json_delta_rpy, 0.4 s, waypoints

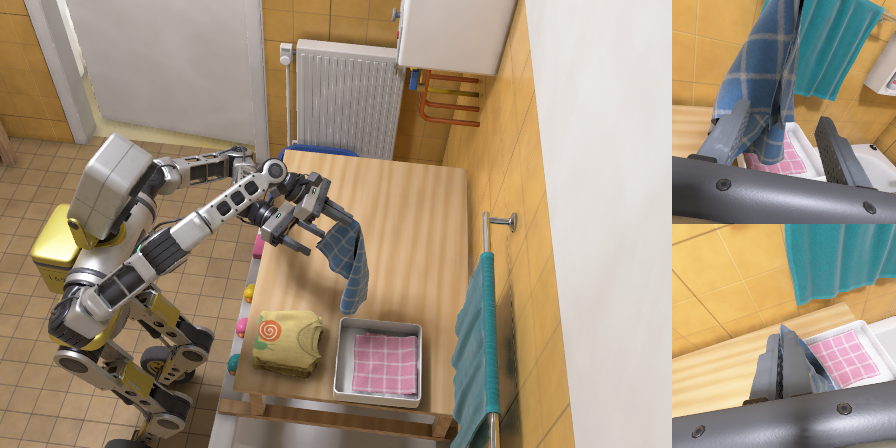R 610 107 1251, 87 -5 -50, -6 -100 -1, 2. L 530 115 1127, 94 -33 -10, -32 -94 9, 60. Base. Camera 720 -892 2484, -8 62 -78, 98 18 4

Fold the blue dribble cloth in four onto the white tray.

{"right": {"position": {"x": 0.0, "y": -0.1, "z": 0.1}, "grip": 0.00}, "left": {"position": {"x": 26.4, "y": -6.4, "z": -2.4}, "rotation": {"roll": 0.0, "pitch": -0.2, "yaw": 0.2}}}
